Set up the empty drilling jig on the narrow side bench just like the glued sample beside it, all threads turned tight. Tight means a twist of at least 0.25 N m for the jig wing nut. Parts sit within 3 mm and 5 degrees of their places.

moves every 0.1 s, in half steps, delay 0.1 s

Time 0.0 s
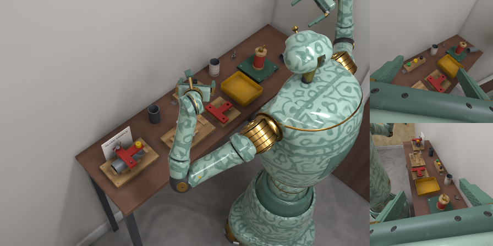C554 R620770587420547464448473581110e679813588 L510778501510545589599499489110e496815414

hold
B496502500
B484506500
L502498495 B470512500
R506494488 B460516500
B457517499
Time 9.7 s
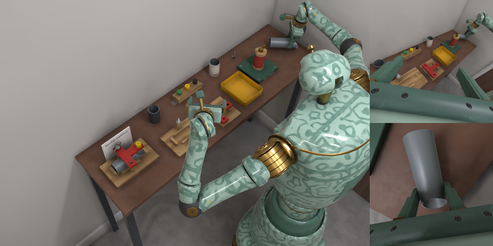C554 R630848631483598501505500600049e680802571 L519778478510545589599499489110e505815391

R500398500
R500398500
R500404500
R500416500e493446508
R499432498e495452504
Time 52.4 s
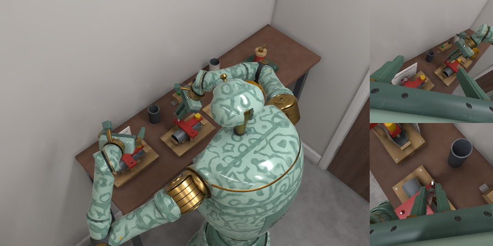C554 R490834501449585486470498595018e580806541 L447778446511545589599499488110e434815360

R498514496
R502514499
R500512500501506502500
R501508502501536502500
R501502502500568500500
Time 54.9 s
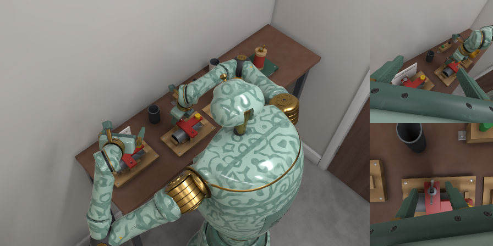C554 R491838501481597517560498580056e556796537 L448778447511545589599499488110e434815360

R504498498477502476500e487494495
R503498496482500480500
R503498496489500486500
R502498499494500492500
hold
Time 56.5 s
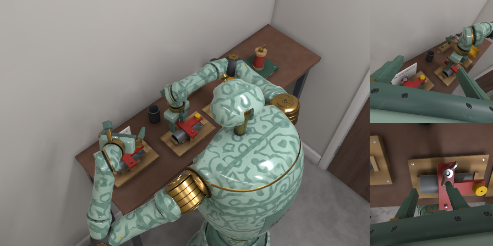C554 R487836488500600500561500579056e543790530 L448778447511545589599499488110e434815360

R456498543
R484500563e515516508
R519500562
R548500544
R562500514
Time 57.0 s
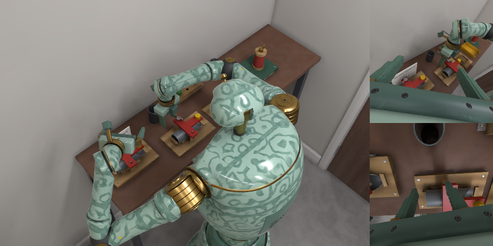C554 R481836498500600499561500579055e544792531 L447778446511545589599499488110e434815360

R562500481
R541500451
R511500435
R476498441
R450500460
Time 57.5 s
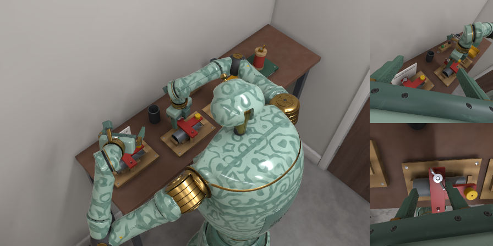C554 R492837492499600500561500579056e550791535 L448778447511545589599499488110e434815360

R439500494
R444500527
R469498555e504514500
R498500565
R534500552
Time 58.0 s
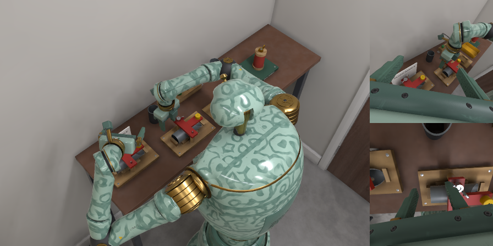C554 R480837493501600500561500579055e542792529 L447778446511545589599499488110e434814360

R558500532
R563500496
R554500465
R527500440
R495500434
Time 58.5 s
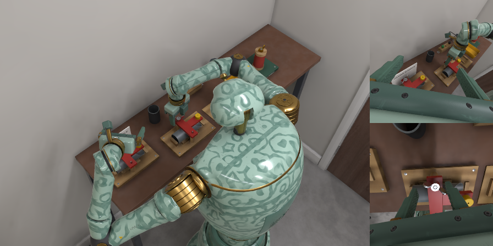C554 R492837496499600500561500579056e551792535 L448778447511545589599499488110e434815360

R460498450
R441498475
R441498511e465510474
R453500540
R485502561
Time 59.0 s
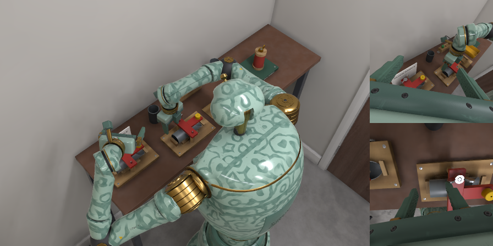C554 R483837489501600500561500579056e541791529 L448778446511545589599499488110e434814360

R517500563
R548500544
R561500517
R559500480
R543500451
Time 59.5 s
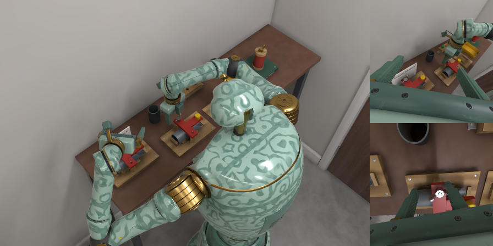C554 R489837500499600500561500579055e552793536 L447778447511545589599499488110e434815360

R509498436
R478498440
R450500464e448504465
R438500490e455510466
R446500526e477510480
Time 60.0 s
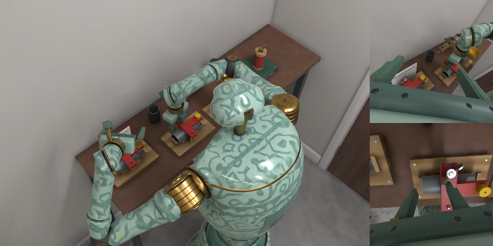C554 R488837488500600500561500579056e544791531 L448778447511545589599499488110e434815360

R465496548e498506496
R495484531
R524472504
R553476519
R568492549
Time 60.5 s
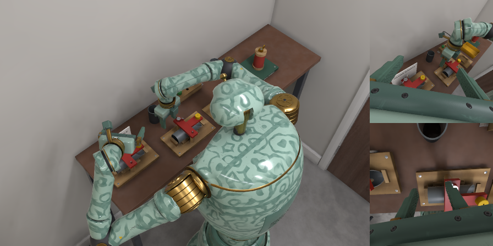C554 R483834494500600500561500579056e546790532 L447778447511545589599499488110e434815360

R549500545
R520502519
hold
hold
R502514499500500500484
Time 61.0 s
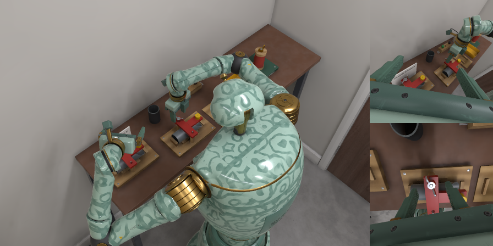C554 R491833500500600500561500579056e553790536 L447778446511545589599499488110e434815360

R502528499
R502532499
R499524498
hold
R502504499
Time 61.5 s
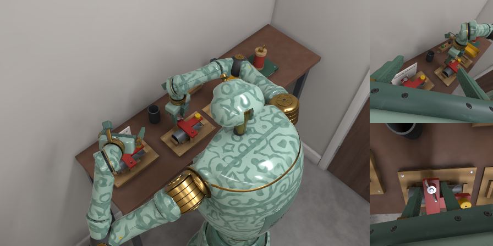C554 R491839500500600500561500579040e553794536 L448778447511545589599499488110e434815360

hold
R502500499500500500460
hold
hold
R499498498
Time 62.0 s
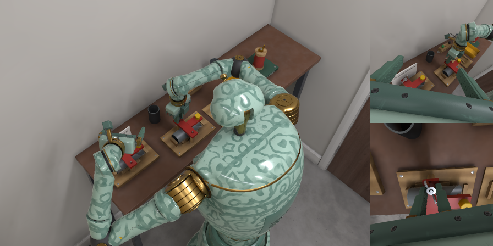C554 R491840500500600500561500579019e553795536 L448778447511545589599499488110e434814360

R499498498500522500500
R499498498500564500500
R499498498500594500500e497474504
R499498498500604500500
R499498498500606500500
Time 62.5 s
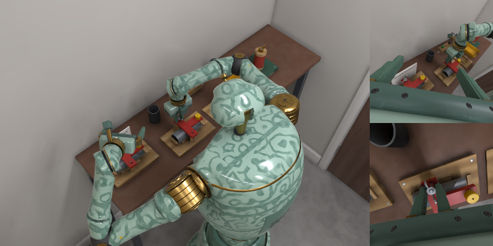C554 R491840500500600500586500551018e553791537 L448778447511545589599499488110e434815360

R499498498500606500500
R502500499500606500500
R502500499500606500500
R502500499500606500500
R502500499500606500500e500472500
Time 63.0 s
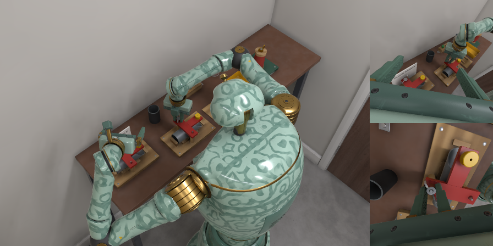C554 R491840500500600500591500459018e553782537 L448778446511545589599499488110e434815360

R502500499500606500500
R503500496500606500500
R503500496500606500500
R503500496500604500500
R503500496499606498500
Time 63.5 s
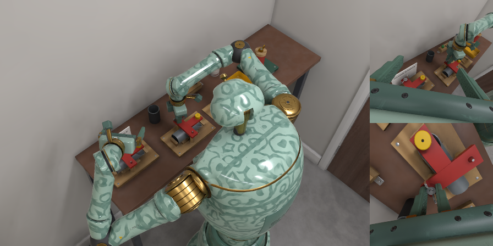C554 R491840501499600500509500400018e552772536 L448778447511545589599499488110e434815360

R503500496499606498500
R505500496499606498500
R505500496500606500500
R503500496500606500500
R501500497500606500500e495472489
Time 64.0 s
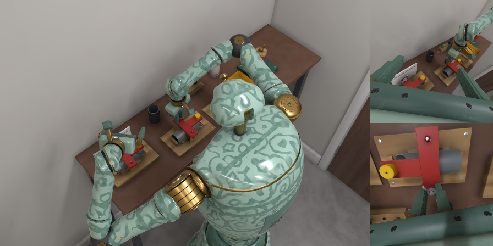C554 R491840501500600500431500428018e551764534 L448778447511545589599499488110e434815360

R501500497500584500500
R501500497502546499500
R501500497502516499500
hold
hold
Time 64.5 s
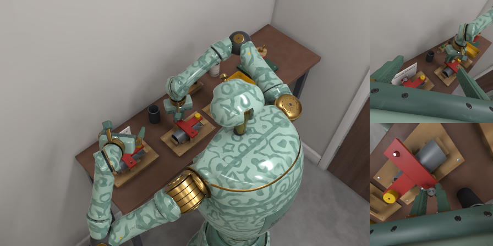C554 R491840501500600500403500475019e550759533 L448778447511545589599499488110e434815360

R501500497500504500540
R501500497500504500540
R502500499502502499530
hold
R500490500
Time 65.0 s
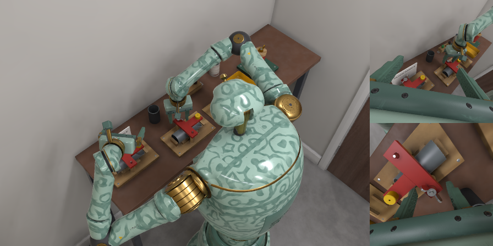C554 R491840500500600500403500477060e550759533 L448778446511545589599499488110e434815360

R500472500
R501448497
R505426496
R513418485
R524420471
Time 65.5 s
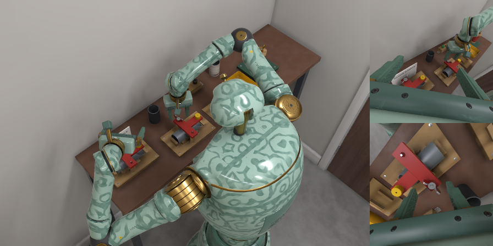C554 R491830500500600500403500477060e552753531 L448778447511545589599499488110e434815360

R529434464
R529446464
R524462471
R516474479
R510486489
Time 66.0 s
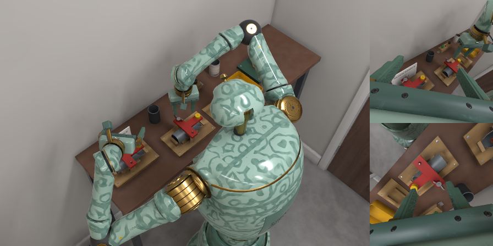C554 R498814491500600500403500477060e558740527 L448778446511545589599499488110e434815360

R505494496
R502498499
hold
hold
hold
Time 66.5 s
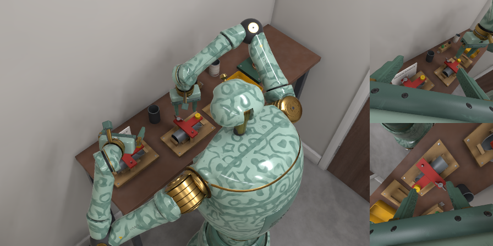C554 R499812490500600500403500477060e558740527 L448778447511545589599499488110e434815360

hold
hold
hold
hold
hold
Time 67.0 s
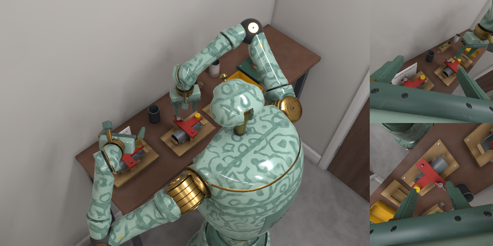C554 R499812490500600500403500477060e558740527 L448778447511545589599499488110e434815360

done
